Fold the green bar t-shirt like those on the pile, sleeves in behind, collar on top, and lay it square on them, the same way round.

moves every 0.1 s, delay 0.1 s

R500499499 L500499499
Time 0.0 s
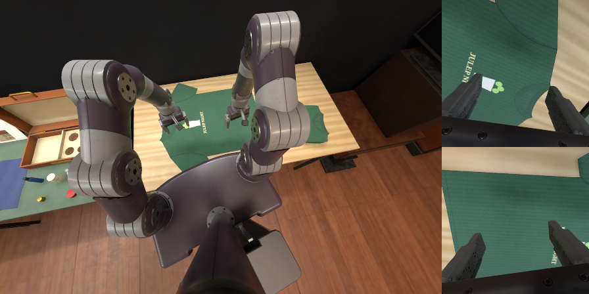C569 R521670352500600499410500457094e525548326 L446669343500600499410500457094e446554304

R499499501500498500500 L496499498500502500500
R498500505500494500500 L490500498500506500500
R498500508500491500500 L485501497500509500500
R497500510500489500496 L483501497500511500496
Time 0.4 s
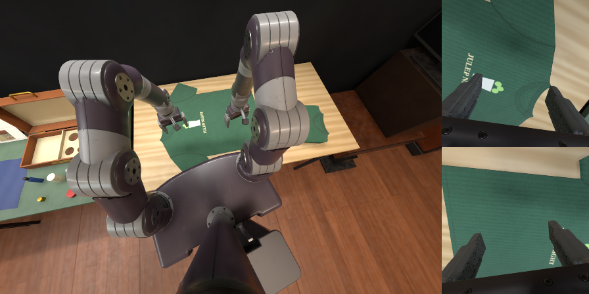C569 R521671354500600499412499452094e525549327 L443669343500600499407500462094e445554304

R497500511501488500500 L481501497501512500500
R497500512501487500500 L479501496501513500500
R497501513500486500500 L478501496500514500500
R497501515500485500496 L476501496500515501496
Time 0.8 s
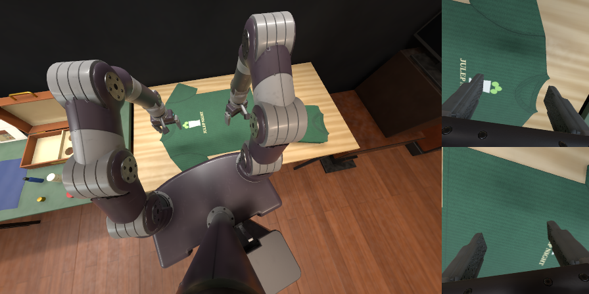C569 R520671359500600499423499436090e525550330 L435670342501600500402501480090e440554304

R497501516501484500500 L475501496500516501500
R497500516501483500500 L474502496500517501500
R497500516501483500500 L473502495500517500500
R496501517500483500496 L472502495500518500496
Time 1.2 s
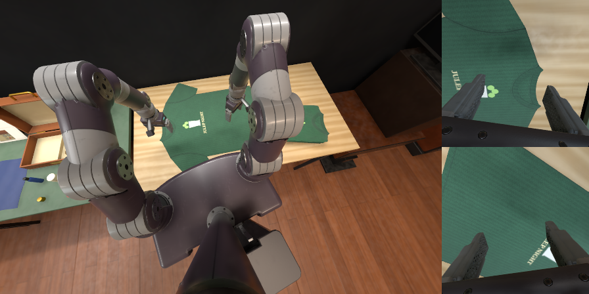C569 R518672367500600499441499419086e524553334 L424671341500600500400500505086e434555303

R496501518500482500500 L472502496500518501500
R496501518501482500500 L471502496500518501500
R497500519501482500500 L471501496500518501500
R497501518501482500496 L472501495500519500496
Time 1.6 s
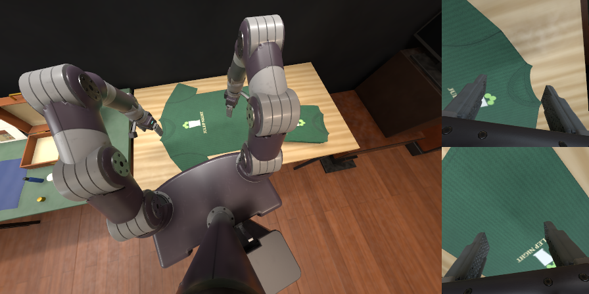C569 R517673375500600499465499406082e523556338 L412672339500600499405501532082e426557303

R497501517501482500500 L472502495500519500500
R496501517501482500500 L472502496500518501500
R496500517500483500500 L473501495500517501500
R497500517500483500496 L473502495500517501496
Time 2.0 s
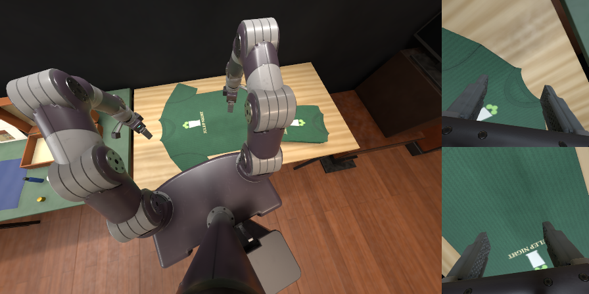C569 R515674383500600499492499400078e522559342 L400673338501600499418501557078e419559302

R497501516501483500500 L474502496501517501500
R497501516501484500500 L475501496501516500500
R497501514501485500500 L477501496500515500500
R498500514501486500497 L478501497500515501497
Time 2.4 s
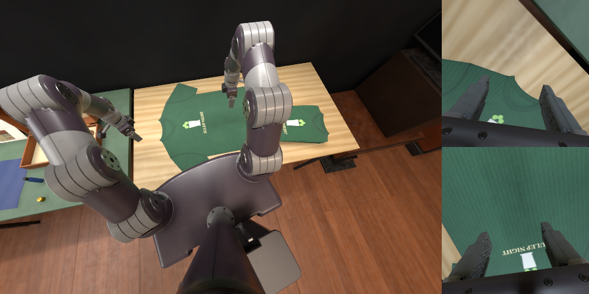C569 R514674391500600500516500401074e522563346 L389674336501600500434501575074e412561300

R498500513500487500500 L480501496500514501500
R498500512500488500500 L481501496500512500500
R498500510501489500500 L483501497500510500500
R498500509501491500500 L485500497500509501500
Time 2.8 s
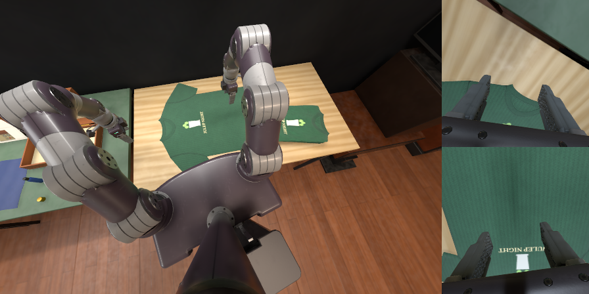C569 R513675396500600500535500406071e521566349 L380675335501600500450501587071e407564299

R499500506500494500500 L490499498500507501500
R500499502500497500500
L500499499
hold
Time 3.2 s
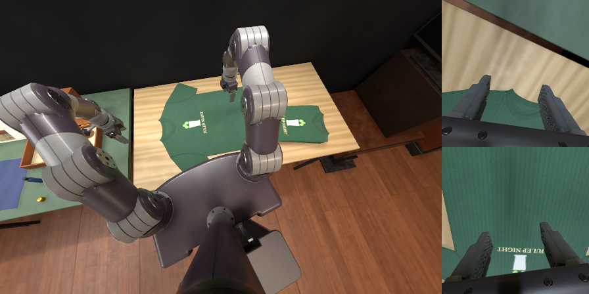C569 R512675399500600500543500410071e521568350 L377675335500600500458501591071e405565299

hold
hold
hold
R501499498
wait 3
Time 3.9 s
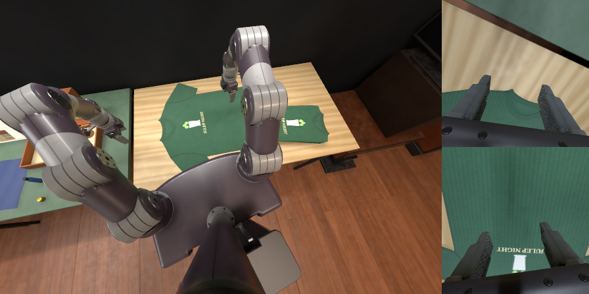C569 R512675398500600500543500410071e521568350 L377675335500600500457500590071e405565299

B503497494
B512490480
B522480462
B529472448
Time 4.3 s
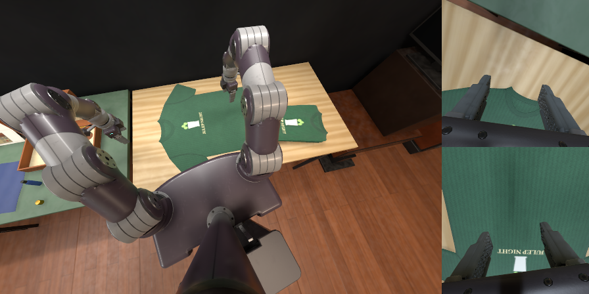C569 R513674400500600500543500410071e522568353 L377675336501600500457500590071e406565301

L504499505 B532469442
B531470444
B525476455
R499495493 B515485472
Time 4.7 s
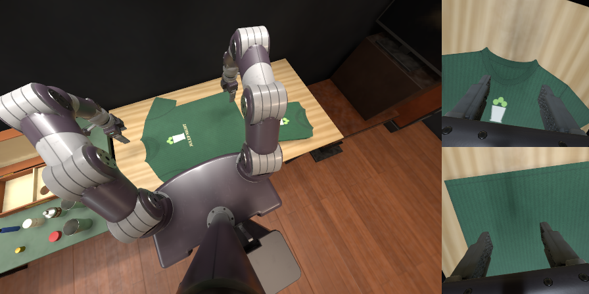C569 R512676398500600499542499409071e521568348 L377675334500600499458501591071e405565297

hold
hold
hold
hold
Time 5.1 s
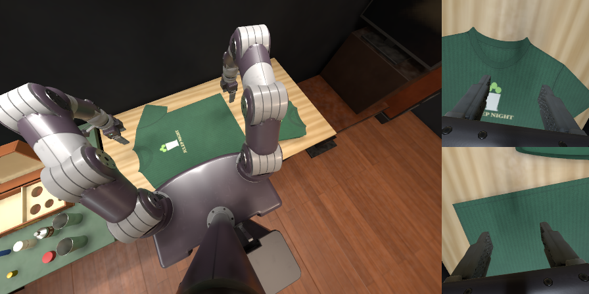C569 R512674398500600500543500410071e520567349 L376675334500600500457500590071e405565297

hold
hold
hold
hold
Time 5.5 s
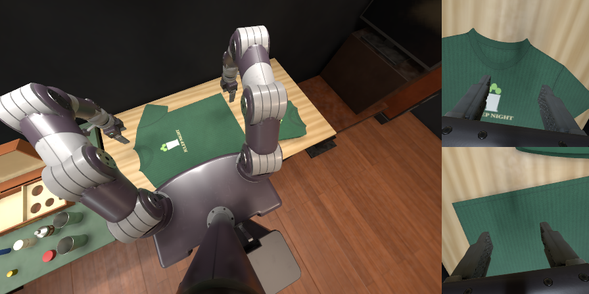C569 R512675398500600500543500410071e521568350 L377675334500600499457501590071e405565298

hold
hold
R500501500 L500501500
R501507500e500508501 L501506500e500508501
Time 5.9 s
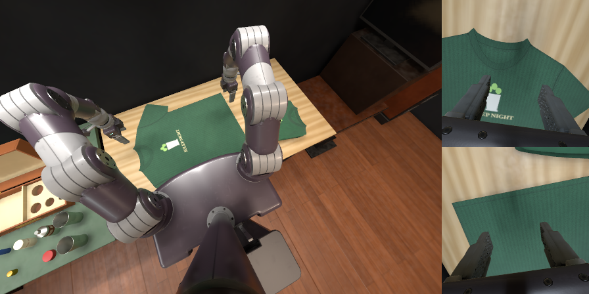C569 R512675399500600500543500410071e521568350 L377675335500600500457500590071e405565299

R501515499e500517501 L501514499e500516501
R500521498e500523501 L500521499e499523501
R500524499e499525502 L500524499e499525502
R500523499e499524502 L500523499e499524501
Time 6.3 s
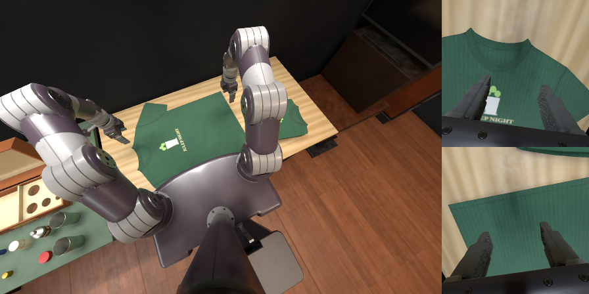C569 R512676399500600500543500410071e521568350 L377676335500600500457500590071e405566299

R501519499e500521500 L501519499e500521500
R501512499e500516498 L501512499e501516499
hold
L500500499
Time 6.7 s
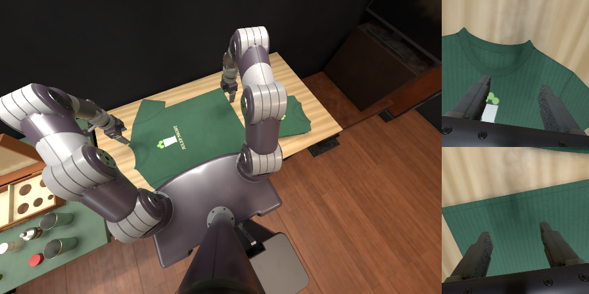C569 R512675398500600500543500410071e521568350 L377675334500600500457500590071e405565298

R500499499
hold
hold
R498507505 L498507505
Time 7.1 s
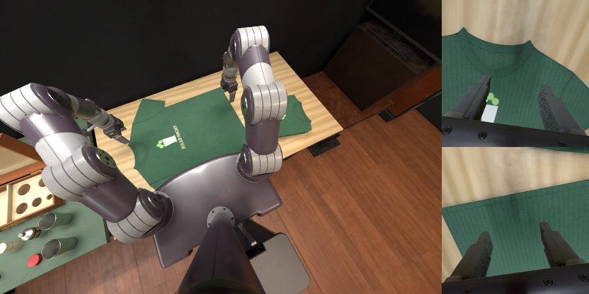C569 R512675399500600500543500410071e521568350 L377675335500600500457500590071e405565299

R497516511 L496516511
R495523517 L494523516
R494526521500500500497 L493526519500500500497
R493529522 L492528521
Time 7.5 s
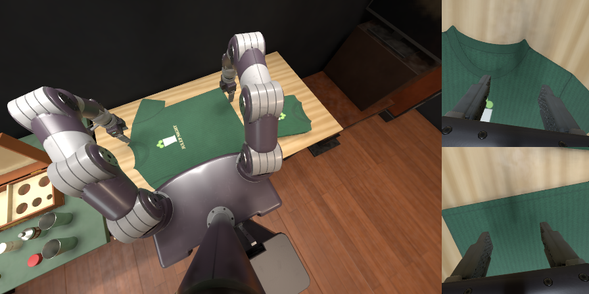C569 R511681403500600499543500410071e520575355 L375681339500600499457501590071e403572303

R493530522 L491529521501500501500
R494529521 L492529520
R494527520 L493528520
R494524518 L494524517
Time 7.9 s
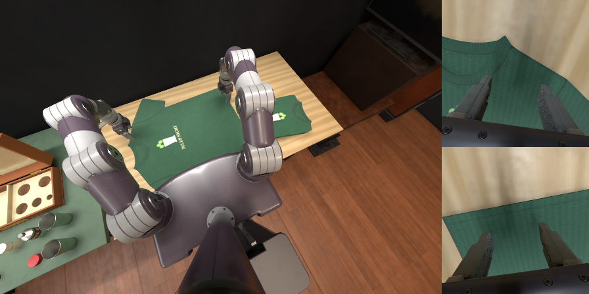C569 R508694413500600499543499410068e518592361 L371694348500600499457501590068e401588308

R495519514 L495519513
R498510508 L497510507
hold
R500499499 L500498499
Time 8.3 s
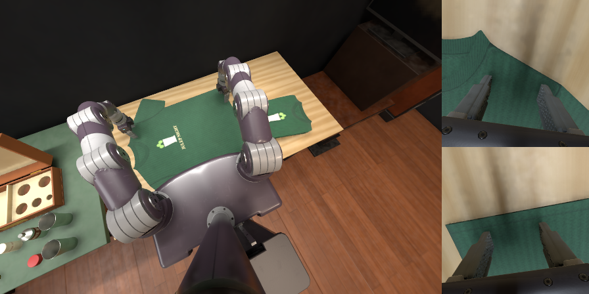C569 R506702419500600499543499410068e517606363 L369702354500600499457501590068e401601310

hold
R500500499 L500500499
R500503499 L500504500
R500507499 L500508500
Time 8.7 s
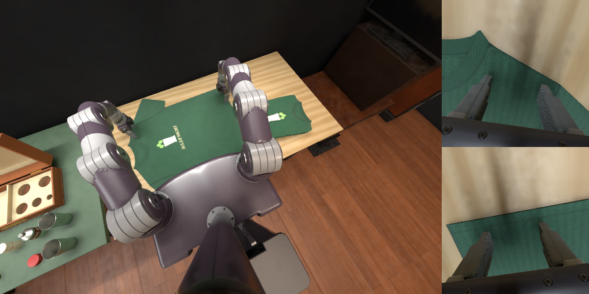C569 R506703419500600500543500410068e517606363 L369702354500600500457500590068e401601310

R500509499 L500509499
R501509498 L500509498
R501505498
L501501499
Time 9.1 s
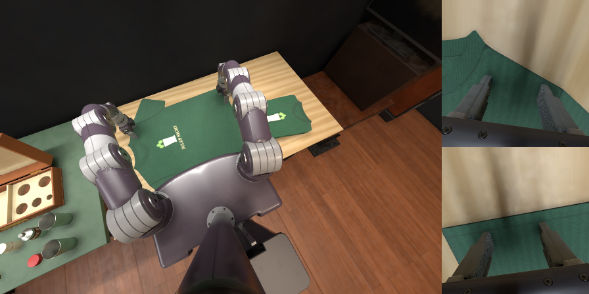C569 R506707419500600499543499410068e517610363 L369706354500600500457500590068e400605310

L501499499
hold
R500499499
R500500499 L500500499
R500501499 L500501499
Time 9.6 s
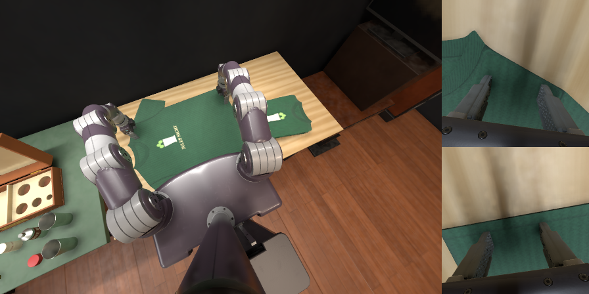C569 R506707419500600500543500410068e517610363 L369707354500600500457500590068e400606311

L501501499
hold
hold
R500500499 L500502499
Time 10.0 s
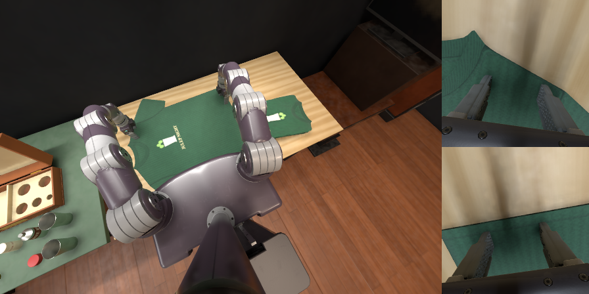C569 R506708419500600500543500410068e517611363 L369707355500600500457500590068e400606311

R500501499
R500501499 L501503499
hold
hold
R500502499
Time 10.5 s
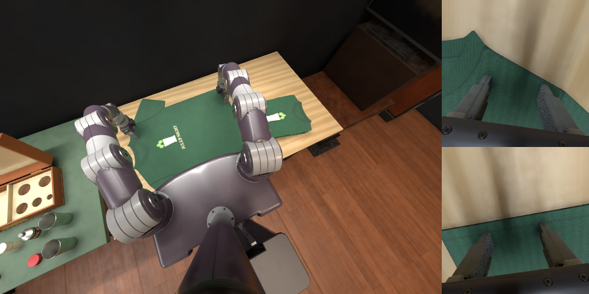C569 R506708420500600500543500410068e517612364 L368707355500600500457500590068e400607311

R500503499
hold
hold
R500503499500500500490 L500503499501500500490
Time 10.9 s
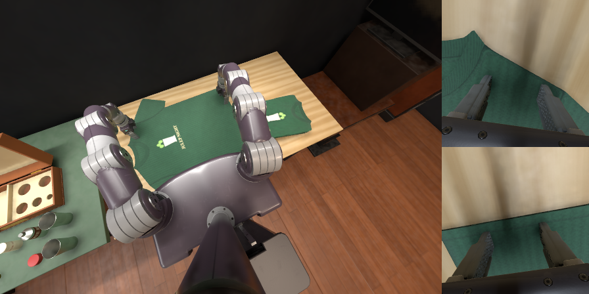C569 R506708420500600500543500410068e517612364 L368707355500600500457500590068e400607311

R500503499501500500490 L500503499501500500490
R500503499501500500490 L501503499
L501503499500500500503
hold
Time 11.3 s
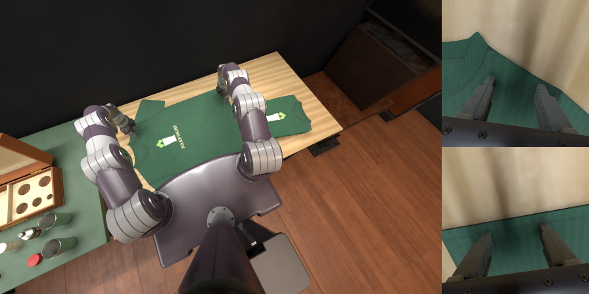C569 R506708420500600500543500410068e517612364 L368707355500600500457500591061e400607311

hold
R501503498500500500503
hold
R501503498500500501490 L501503498500500500490
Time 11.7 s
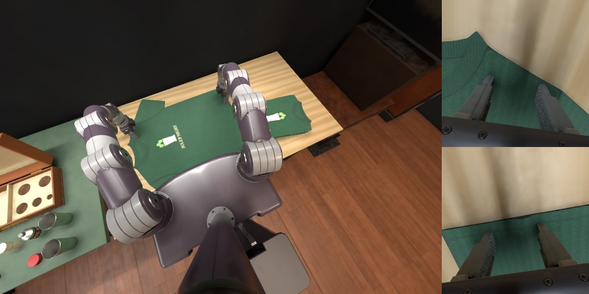C569 R506708420500600500543500410061e517612364 L368707355500600500458500591061e400607311

R501503498500500501490 L501503498500500500490
R500503499500500500500
R500503499500500500503 L501503499500500500503
R500503499500500500495 L501503499500500500495
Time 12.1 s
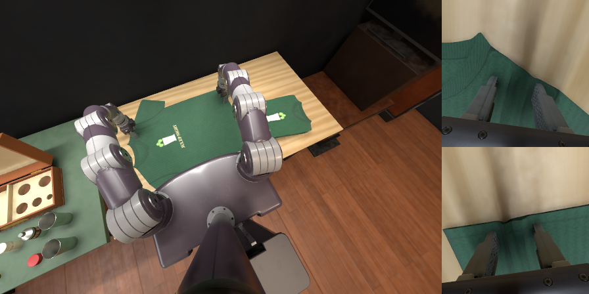C569 R506708420500600500543500410054e517612364 L368707355500600500458500591054e400607311

hold
hold
hold
R501503498500500500492 L500503499500499500492
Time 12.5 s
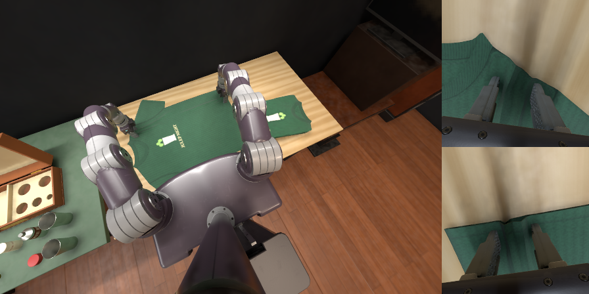C569 R506708420500600500543500410047e517612364 L368707355500600500458500591047e400607311

hold
hold
hold
R500503498500500500493 L501503499501500500493
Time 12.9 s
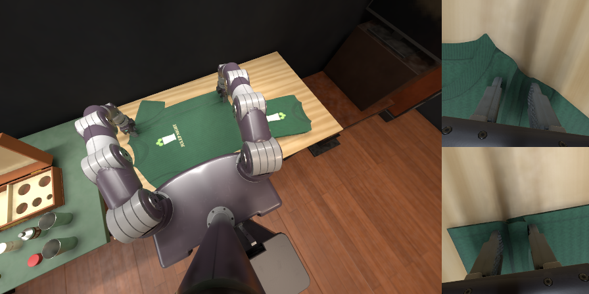C569 R506708420500600500543500410039e517612364 L368707355500600500457500590039e400607311

hold
hold
hold
R500503499500500500493 L501503499500500500493
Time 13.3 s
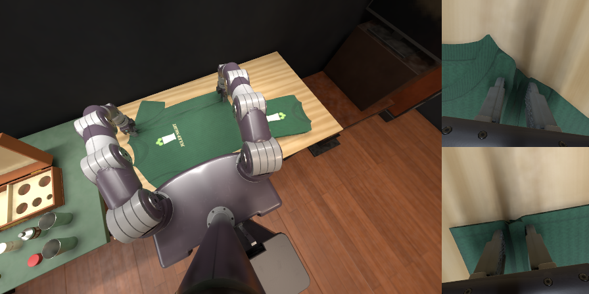C569 R506708420500600500543500410032e517612364 L368707355500600500457500590032e400607311

hold
hold
hold
R501503498500500500493 L501503499500500500493
hold
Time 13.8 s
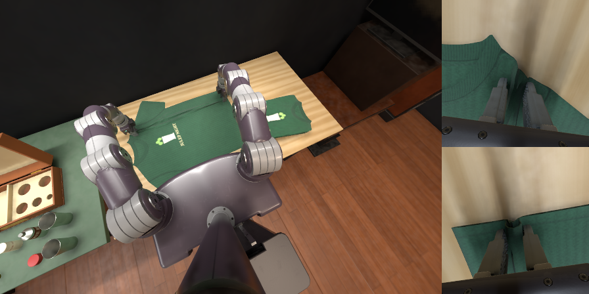C569 R506708420500600500543500410026e517612364 L368707355500600500457500590026e400607311

hold
hold
R500503498500500500493 L501503498500500500492
hold
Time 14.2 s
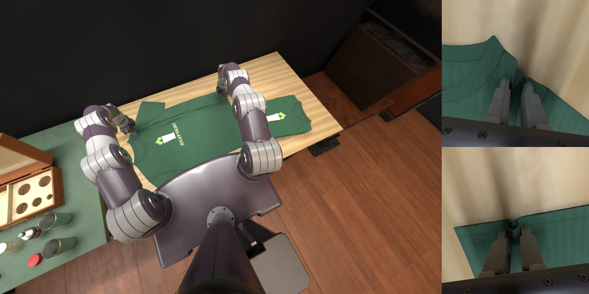C569 R506708420500600500543500410019e517612364 L368707355500600500457500590019e400607311

hold
hold
R501503499500500500495 L500503499500500500496
hold
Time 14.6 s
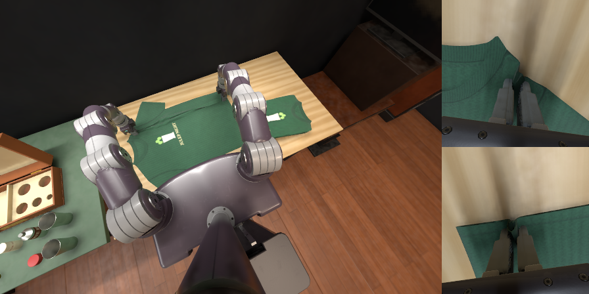C569 R506708420500600500543500410006e517611364 L368707355500600500457500590007e400606311

hold
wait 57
R500497499 L501499499
R500492499501500500500 L500494498501500501500
R500485499503500500500 L499487498502500502500
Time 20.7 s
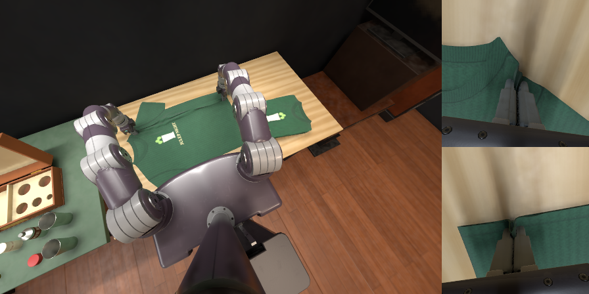C569 R506707420500600500543500410006e517611364 L369707355500600500457500590007e400606311

R501479498504500501500 L500480497503500502495
R501474497505500501500 L500474497504500503500
R501471498505500501500 L499471498504500503500
R500470499505500501500 L498470499504500503500
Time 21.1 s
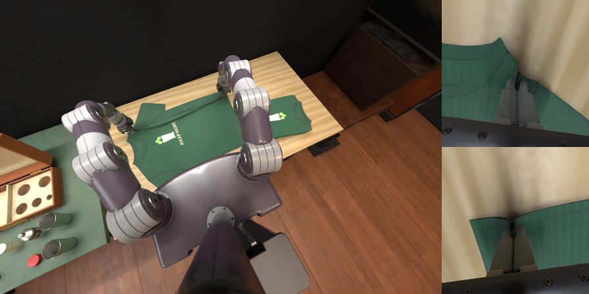C569 R506700419499600506542506410006e517599362 L368700354497600505457494590005e401595309

R499470499505500501500 L498470499505500503500
R499470498506500501500 L498470498505500504500
R499470498506500501500 L498470498505500504500
R499470498506500501500 L498470498505500504500
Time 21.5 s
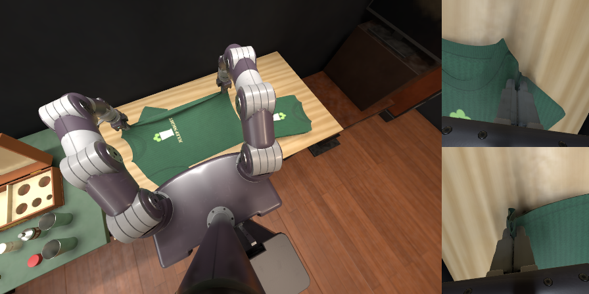C569 R505687419497599514542514410006e518585358 L368687354491599512458486590005e403582306

R499470499506500501500 L498470498505500504500
R498470498506500502500 L498470498505500504500
R498470498507500502500 L497470498505500504500
R498470498507500501500 L497470498506500504500
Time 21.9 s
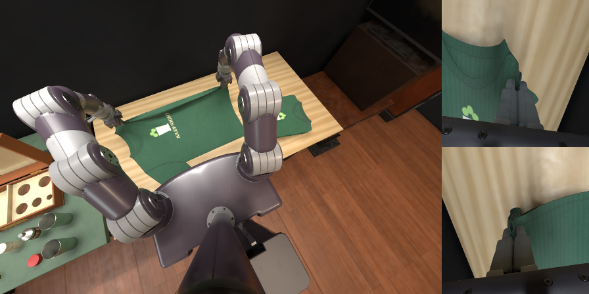C569 R505675419495597523542523412006e518573353 L367675353486597519459477588005e405570302

R498470498507500501500 L497470498506500505500
R498470498507500502500 L497470498506500505500
R498470498506500502500 L497470498506500505500
R497470498506500502500 L497470498505500504500
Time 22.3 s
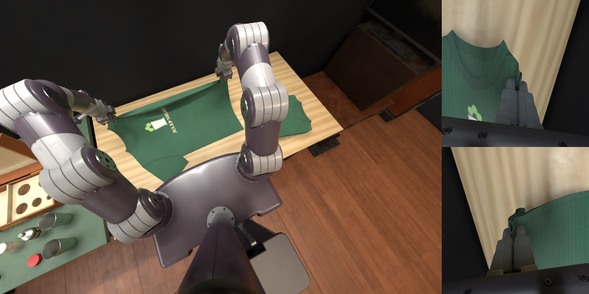C569 R503662418493594534541534415006e519563346 L365662353479594527461466586005e408560296

R497470499507499502500 L497470499506500505500
R497471499508499502500 L497470499506500505500
R497470500508500502500 L496470500506500505500
R497470500507500502500 L496470501506500505500
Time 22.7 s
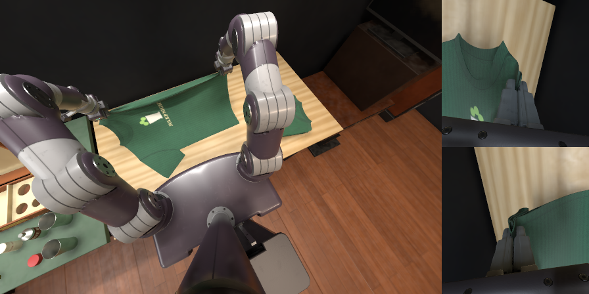C569 R502649418489589543541544420006e520555339 L364649353473589535464456582005e412552291

R496470501507500502500 L496470501506500505500
R496471502507500502500 L496471501506500505500
R497470502507500502500 L496471502506500505500
R497470502507500502500 L496470502506500505500
